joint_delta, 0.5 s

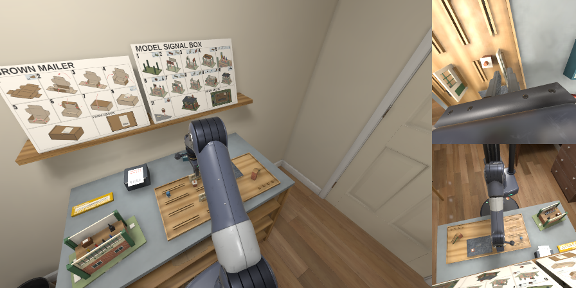R joints 11 57 66 0 58 -98, 605 -101 67, -1 0 -100, 100 -4 -1, 16. Torso joints 516. Base. Camera 16 110 755, 68 -39 -62, -50 -87 0

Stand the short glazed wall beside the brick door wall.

R500509503499485501500 B500500500
